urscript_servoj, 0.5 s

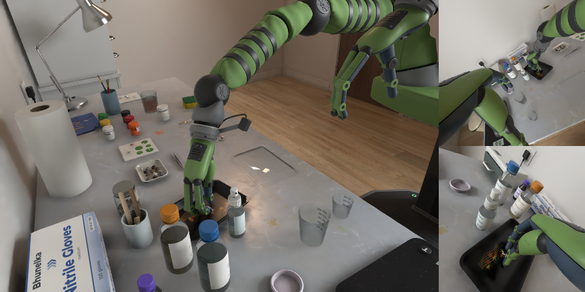R joints -1 76 12 42 -19 37 -27, 870 -88 20, -5 -4 -100, 81 58 -7, 17, tips 14 25 146, 23 57 143, 6 58 143. L joints -24 22 1 114 -68 33 74, 598 72 251, 0 0 -100, -100 0 0, 118, tips 15 27 141, 23 -110 144, 6 -110 144. Torso joints 423. Camera 1056 405 464, -37 -79 -49, -88 46 -8
servoj([-0.0114, 1.3288, 0.2048, 0.7257, -0.3339, 0.6424, -0.4643]) # right
rq_move(218) # right
set_thumb([0.014, 0.025, 0.146]) # right
set_index([0.023, 0.057, 0.143]) # right
set_middle([0.006, 0.058, 0.143]) # right
servoj([-0.4252, 0.3865, 0.0131, 1.9926, -1.1856, 0.5789, 1.2918]) # left
rq_move(0) # left
set_thumb([0.015, 0.027, 0.141]) # left
set_index([0.023, -0.110, 0.144]) # left
set_middle([0.006, -0.110, 0.144]) # left
set_torso([0.423])

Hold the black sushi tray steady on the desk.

servoj([-0.0232, 1.2522, 0.1941, 0.7916, -0.3263, 0.6370, -0.4187]) # right
rq_move(217) # right
set_thumb([0.015, 0.024, 0.146]) # right
servoj([-0.4255, 0.3863, 0.0130, 1.9931, -1.1863, 0.5787, 1.2928]) # left
